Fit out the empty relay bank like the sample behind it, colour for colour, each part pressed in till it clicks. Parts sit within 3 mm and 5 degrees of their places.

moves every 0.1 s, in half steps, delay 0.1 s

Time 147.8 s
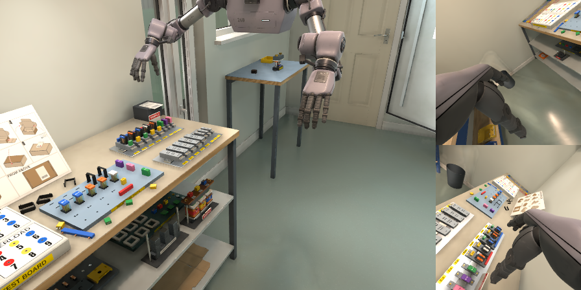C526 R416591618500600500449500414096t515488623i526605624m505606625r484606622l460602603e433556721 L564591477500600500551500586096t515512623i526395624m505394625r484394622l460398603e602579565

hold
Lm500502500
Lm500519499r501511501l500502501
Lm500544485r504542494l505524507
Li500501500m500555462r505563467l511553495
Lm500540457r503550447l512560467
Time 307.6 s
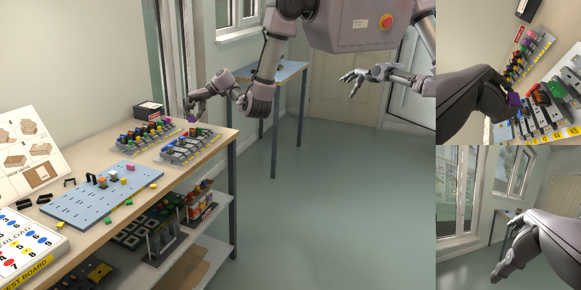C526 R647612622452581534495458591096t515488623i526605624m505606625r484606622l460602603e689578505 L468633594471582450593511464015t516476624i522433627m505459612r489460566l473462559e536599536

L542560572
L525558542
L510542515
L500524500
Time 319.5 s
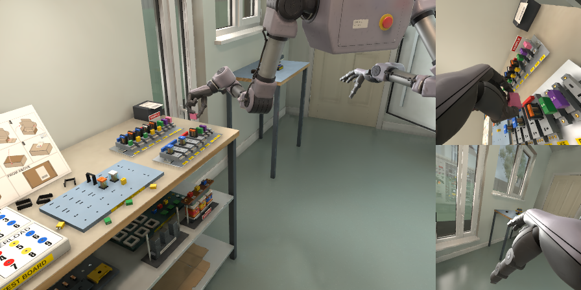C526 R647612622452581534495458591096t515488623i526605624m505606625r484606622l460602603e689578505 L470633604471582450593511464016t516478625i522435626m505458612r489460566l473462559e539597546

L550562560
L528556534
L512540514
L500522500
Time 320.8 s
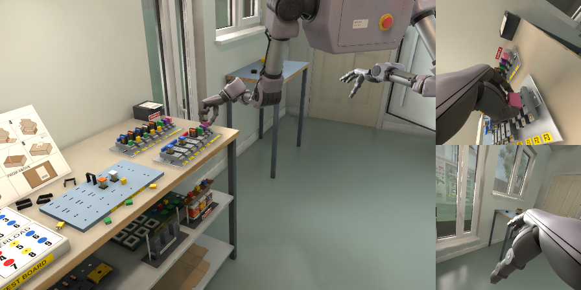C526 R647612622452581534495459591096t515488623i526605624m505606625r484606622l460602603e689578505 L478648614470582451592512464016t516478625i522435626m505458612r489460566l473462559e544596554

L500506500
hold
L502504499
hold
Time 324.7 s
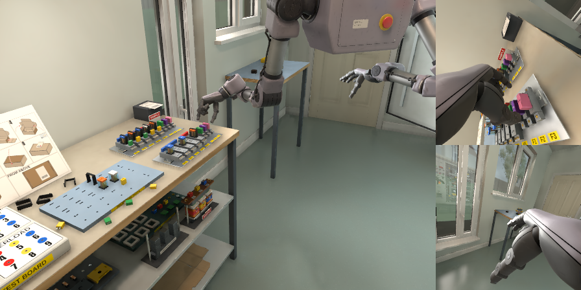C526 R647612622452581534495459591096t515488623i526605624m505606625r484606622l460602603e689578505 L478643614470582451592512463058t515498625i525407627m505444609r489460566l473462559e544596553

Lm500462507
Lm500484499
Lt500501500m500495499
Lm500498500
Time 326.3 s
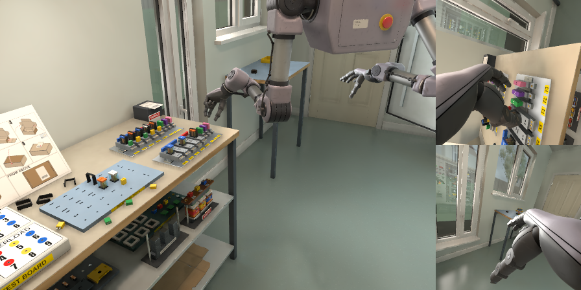C526 R647612622452581534495459591096t515488623i526605624m505606625r484606622l460602603e689578505 L488635600459587473539490408056t515489624i524417625m505418625r489460566l473462559e544599514

L525496458492560481500t500497500i500505500m500505500
L523496459492560481500t500498500i500505500m500504500
L522498458492562481500t500498500i500502500m500502500
L521498459492560481500t501483497i499509499m500508498r500500498l500500499
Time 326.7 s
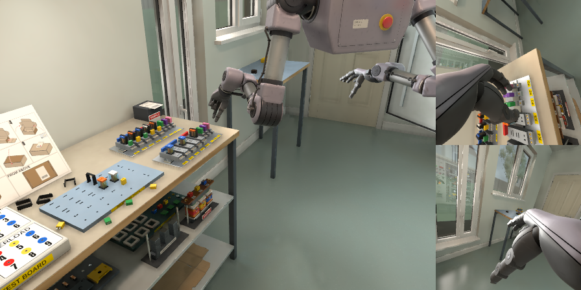C526 R647612622452581534495459591096t515488623i526605624m505606625r484606622l460602603e689578505 L494635592461591486494482402042t515483624i523425625m505426625r489460566l473462559e528591497

L522498461492558481500t500499500i500501500m500501500r500500499l500500501
L521500459493560480500t499502500
L521502459493560480500t499507501r500500501
L518502459492560481500
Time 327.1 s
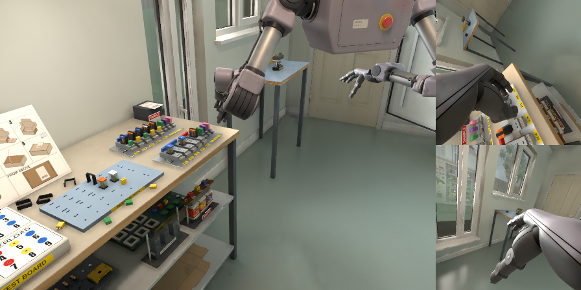C526 R647612622452581534495459591096t515488623i526605624m505606625r484606622l460602603e689578505 L499634584469595497450481415036t515479624i523427625m505427625r489460565l473462560e503573486

L520504462492558481500i500499500m500499500
L519504463492558481500
L518504462492560481500
L516506460492562481500
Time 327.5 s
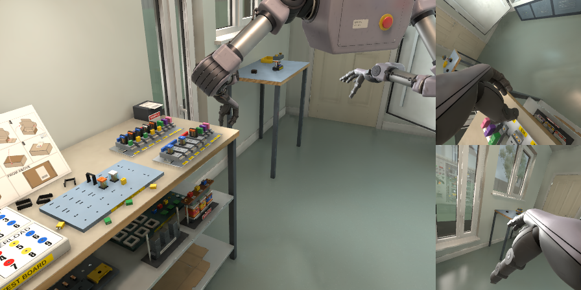C526 R647612622452581534495459591096t515488623i526605624m505606625r484606622l460602603e689578505 L504635576481598502418485445039t515480624i523426625m505426625r489460566l473462560e486556489

L518508462492560481500
L517512465490560482500
L514516470492552484500
L512520477493542485500
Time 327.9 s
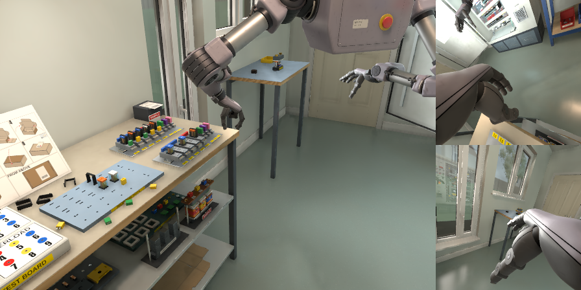C526 R647612622452581534495459591096t515488623i526605624m505606625r484606622l460602603e689578505 L509637569495600503401495486039t515480624i523426625m505426625r489460566l473462560e487560492

L506514485494524492500
L500506494497510497500
L496502498
hold
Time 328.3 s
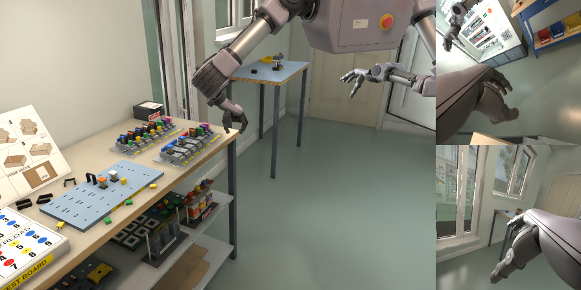C526 R647612622452581534495458591096t515488623i526605624m505606625r484606622l460602603e689578505 L511639566501600501400501502039t515480624i523426625m505426625r489460566l473462560e490565493

hold
hold
B499501500
B497504498
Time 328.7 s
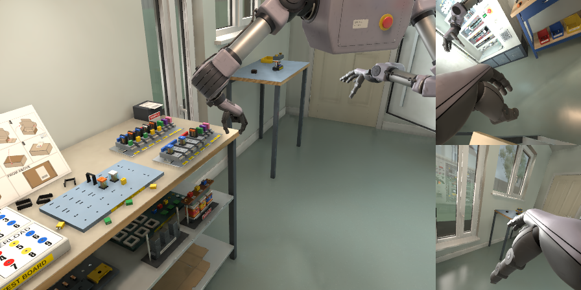C526 R647612622452581534495458591096t515488623i526605624m505606625r484606622l460602603e689578505 L511639566501600500400501501039t515480624i523426625m505426625r489460566l473462560e490565493

B493509496
B489515493
B485520491
B481524488
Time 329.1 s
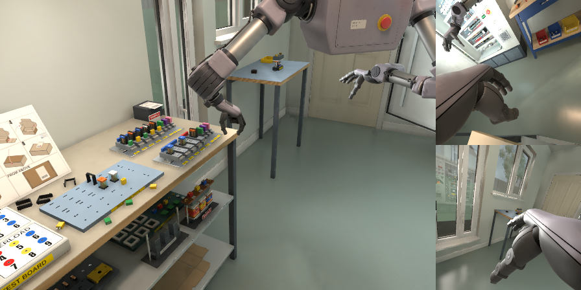C526 R644612616453581535496458591096t515488623i526605624m505606625r484606622l460602603e684578498 L507639562500600500400500503039t515480624i523426625m505426625r489460566l473462560e485565490

B478528486
B475533484
B472538483
B469542481
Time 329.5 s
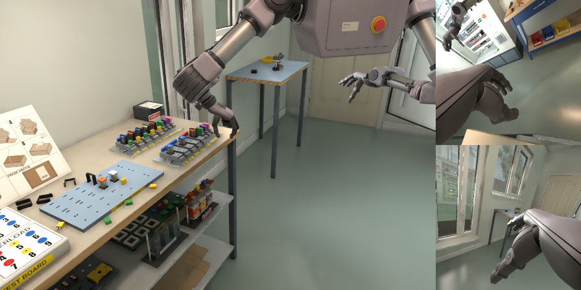C526 R637612602454581537500458591096t515488623i526605624m505606625r484606622l460602603e672578482 L498639554500600500400500508039t515480624i523426625m505426625r489460566l473462560e473565483

B467545479
B465548477
B462552475
B459555474
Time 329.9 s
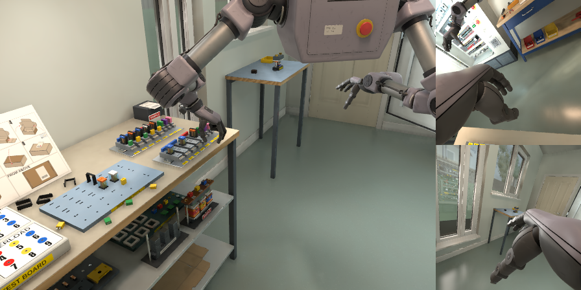C526 R626612581457581540506458591096t515488623i526605624m505606625r484606622l460602603e653578459 L484639542500600500401500514039t515480624i523426625m505426625r489460566l473462560e454565473

B458556474
B458557473
B456560472
B455561472
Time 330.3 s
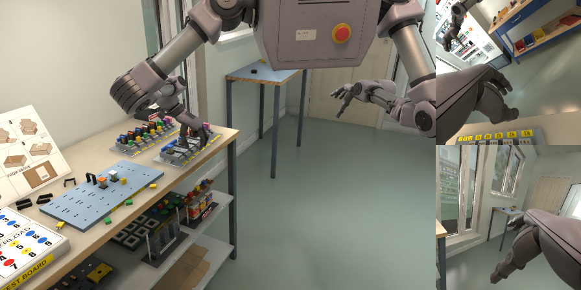C526 R612612560460581543512458590096t515488623i526605624m505606625r484606622l460602603e634578439 L468639531501600500402500521039t515480624i523426625m505426625r489460566l473462560e437565465

B455561472
B455562471
B455561471
B456561471
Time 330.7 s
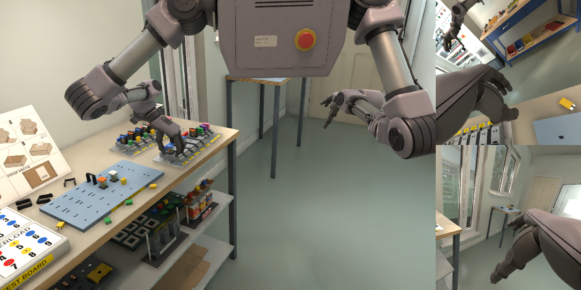C526 R591612532464581546521459589096t515488623i526605624m505606625r484606622l460602603e598578407 L444639516500600500405500530039t515480624i523426625m505426625r489460566l473462560e404565453

B456560472
B457559472
B459556473
B460555474
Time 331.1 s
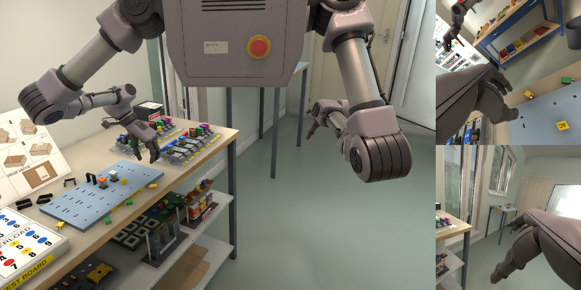C526 R571612510468581549528459587096t515488623i526605624m505606625r484606622l460602603e568578385 L424639507501600500407500538039t515480624i523426625m505426625r489460566l473462560e379565447

B461552476
B463549477
B466546478
B469542480
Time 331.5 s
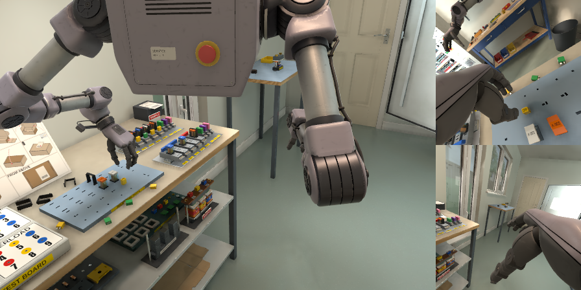C526 R553612492471581551534459584096t515488623i526605624m505606625r484606622l460602603e541578368 L406639499500600500410500544039t515480624i523426625m505426625r489460566l473462560e357565443

B472538482
B474534484
B478529486
B481525489
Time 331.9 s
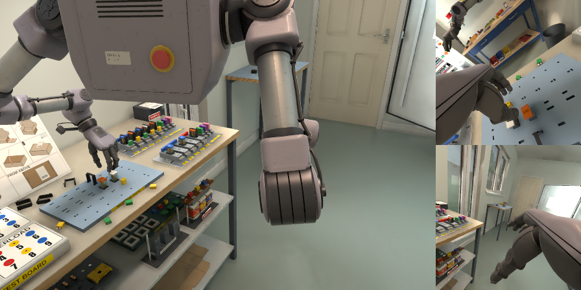C526 R539612481474581553538459583096t515488623i526605624m505606625r484606622l460602603e522578358 L393639495500600500412500548039t515480624i523426625m505426625r489460566l473462560e341565441

B484521491
B488516493
B492510495
B496505497
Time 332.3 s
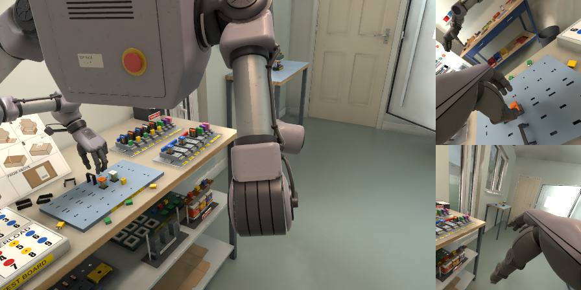C526 R532612476475581553540459582096t515488623i526605624m505606625r484606622l460602603e512578353 L386639493501600500413500550039t515480624i523426625m505426625r489460566l473462560e333565440

L503500500
hold
hold
hold
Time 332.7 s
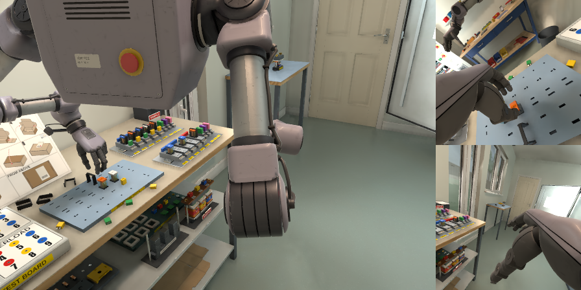C526 R533612476475581553540458582096t515488623i526605624m505606625r484606622l460602603e512578352 L386639493501600500414500550039t515480624i523426625m505426625r489460566l473462560e333565440

hold
L512516511
L521534519
L523556518
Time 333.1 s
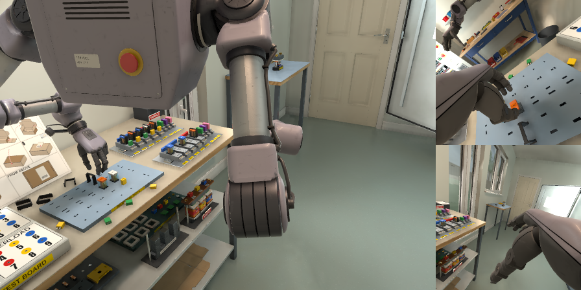C526 R532612476475581553540459582096t515488623i526605624m505606625r484606622l460602603e512578352 L388643495501600500413501550039t515480624i523426625m505426625r489460566l473462560e339573439

L512566511500500503500
L505556503
L503538500
L497520500
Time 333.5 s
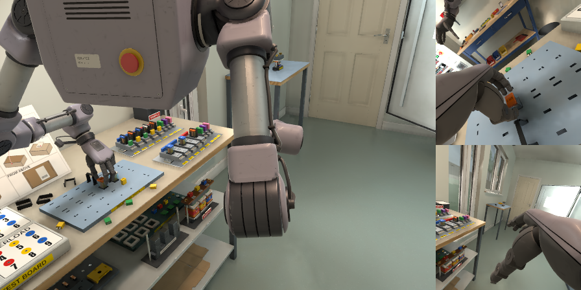C526 R532612476475581553540458582096t515488623i526605624m505606625r484606622l460602603e512578352 L390654496500600500413500550039t515480624i523426625m505426625r489460566l473462560e351584437

L499510498
L500502500
hold
hold
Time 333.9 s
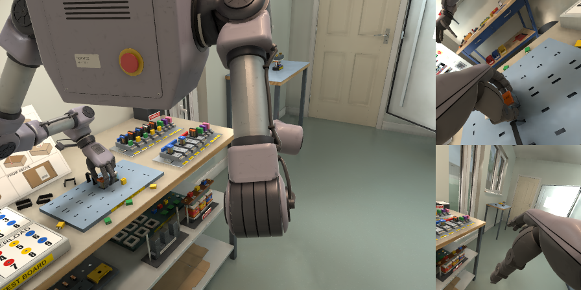C526 R532612476475581553540459582096t515488623i526605624m505606625r484606622l460602603e512578352 L390655496500600500413500550039t515480624i523426625m505426625r489460566l473462560e352584437

hold
hold
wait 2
L501500502
hold
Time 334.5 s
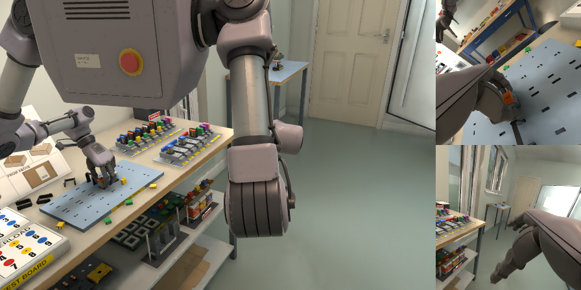C526 R532612476475581553540459582096t515488623i526605624m505606625r484606622l460602603e512578352 L390655496500600500413500550039t515480624i523426625m505426625r489460566l473462560e352584437

hold
hold
Lt500498500i500502500m500501500
Lt500495500i500505500m500505500
hold
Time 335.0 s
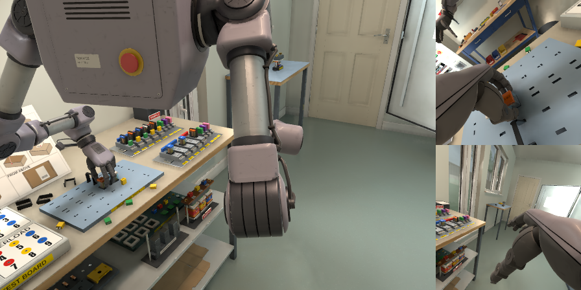C526 R532612476475581553540459582096t515488623i526605624m505606625r484606622l460602603e512578352 L390655497500600500413500550037t515479624i523427625m505427625r489460566l473462560e353585437

Lt500496500i500505500m500505500
Lt500496500i500505500m500505500
Li500505500m500505500
Lt500501500i499505500m500505500
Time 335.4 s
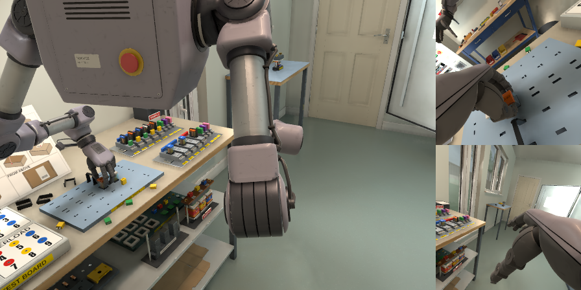C526 R532612476475581553540459582096t515488623i526605624m505606625r484606622l460602603e512578352 L390655497500600500413500550026t515474624i522433626m505433625r489460566l473462560e353585437

Lt501487497i500506498m500505498r500500499l500500499
Lt503472490i499512496m500511495r500500497l500500497
Lt505461483i499517493m500516492
Li499518493r500500497l500500498
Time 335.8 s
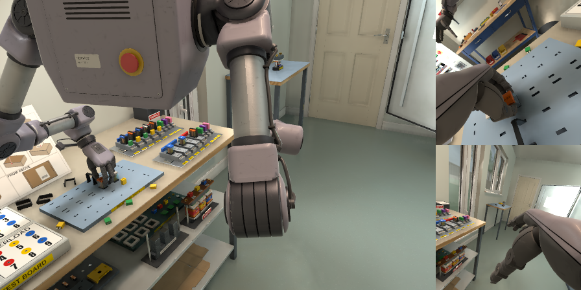C526 R532612476475581553540459582096t515488623i526605624m505606625r484606622l460602603e512578352 L390655497500600500413500550022t515472624i522435625m505435625r489460564l473462558e353585437

Lt504463484i498520493m500518492r500500497l500500498
Lt504464484l500500498
Lr500500497l500500498
hold
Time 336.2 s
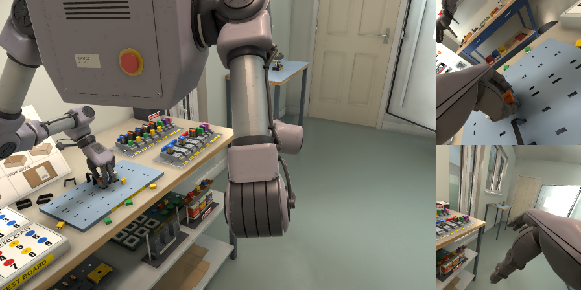C526 R532612476475581553540459582096t515488623i526605624m505606625r484606622l460602603e512578352 L390655497500600500413500550022t514472624i522435625m505435625r489460561l473462555e353585437

Lr500499497l500499498
L500498500
L500486500
L501468502r500499498l500499498
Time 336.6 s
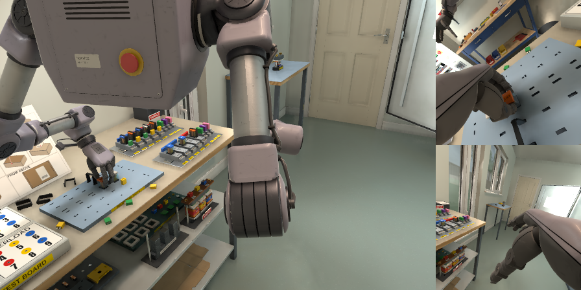C526 R532612476475581553540459582096t515488623i526605624m505606625r484606622l460602603e512578352 L390654497500600500413500550022t514472624i522435625m505435625r488459558l473461553e352584437

L506444513503498500500
L513426531503494500500
L528422558504488502500
L542428582506484500500
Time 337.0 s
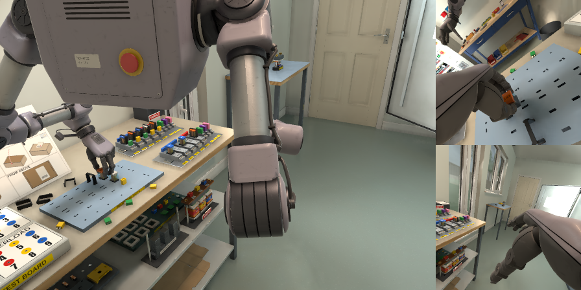C526 R532612475475581553540459582096t515488623i526605624m505606625r484606622l460602603e512578352 L391644499499600501413499548022t514472624i522435625m505435625r488458556l472460552e346580440

L558444597506482500500
L568458602503484500500
L576472600502488499500
L579482598500492497500
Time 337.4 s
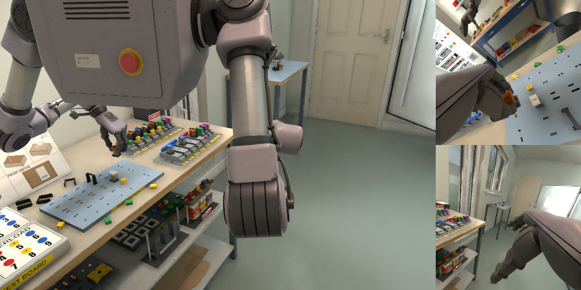C526 R532612476475581553540458582096t515488623i526605624m505606625r484606622l460602603e511578352 L404631521498600504407497537022t514472624i522435625m505435625r488458556l472460552e364590457

L587490594
L593496592499498498500
L597504588496502498500
L598512585496508498500
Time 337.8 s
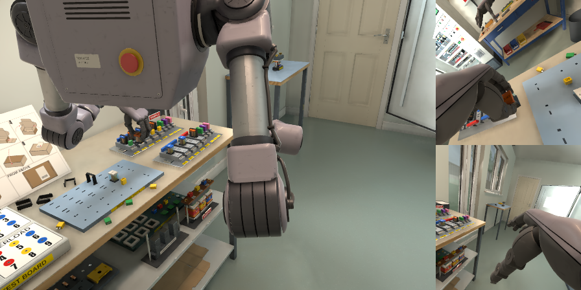C526 R532612476475581553540458582096t515488623i526605624m505606625r484606622l460602603e511578352 L422630540500600503406499534022t514472624i522435625m505435625r488458556l472460552e392592475

L600524578497512500500t506463484r500499500l500499499
L596534571500514500500
L582548557501514502500
L563558544501512502500
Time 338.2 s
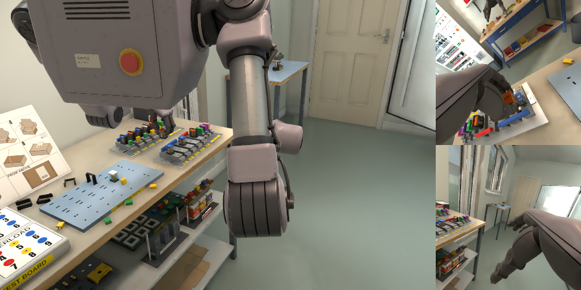C526 R532612476475581553540458582096t515488623i526605624m505606625r484606622l460602603e511578353 L440634555501600500409501541022t515472624i522435625m505435625r488457556l472459551e410585489

L534556521501508502500
L511542507
L500528500
L498514501
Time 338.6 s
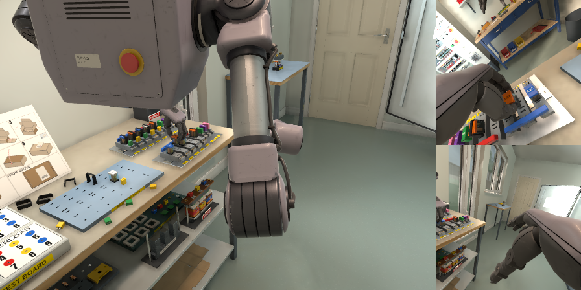C526 R532612476475581553540458582096t515488623i526605624m505606625r484606622l460602603e512578352 L449645560500600499412501547022t515472624i522435625m505435625r488457556l472459551e419574500

hold
hold
hold
hold
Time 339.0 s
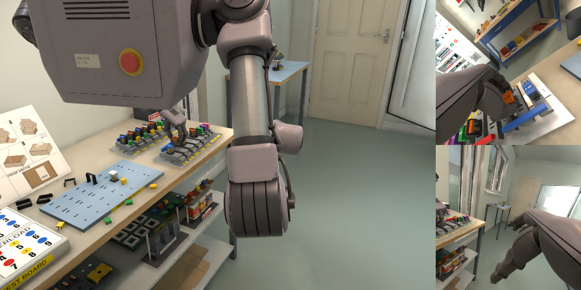C526 R532612476475581553540459582096t515488623i526605624m505606625r484606622l460602603e512578352 L449646560500600500412500547022t515472624i522435625m505435625r488457556l472459551e419574500

L500504500496500501500
L499508498493500501500
L500506500494500500500
L500504497496500498500
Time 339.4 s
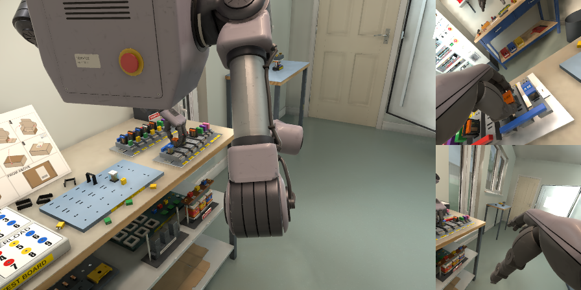C526 R532612476475581553540458582096t515488623i526605624m505606625r484606622l460602603e512578352 L449647560500600497412502547022t515472624i522435625m505435625r488457556l472459551e420571503

L500504497
L500504500
L500508500
L499512498
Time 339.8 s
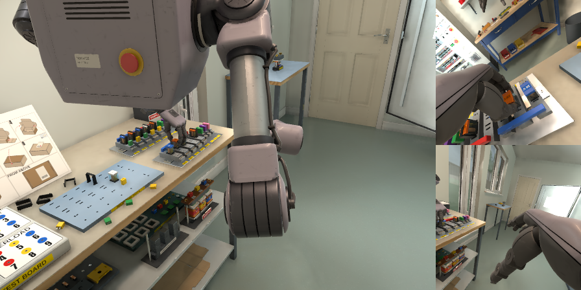C526 R532612476475581553540458582096t515488623i526605624m505606625r484606622l460602603e512578352 L449648560501600496412503547022t515472624i522435625m505435625r488457556l472459551e420569504

L497514497
L498520494
L495524491498500501500
L495528488
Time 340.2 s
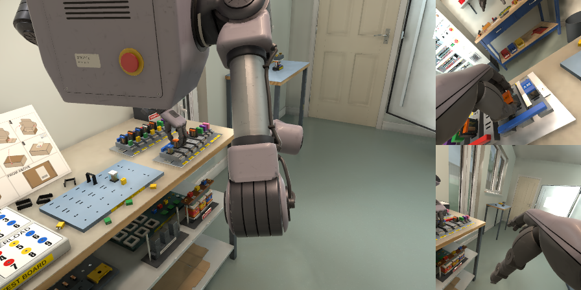C526 R532612476475581553540458582096t515488623i526605624m505606625r484606622l460602603e512578352 L449649561501600496412503547021t515472624i522435625m505435625r488457556l472459551e421566507

hold
L493524482
hold
L493524482
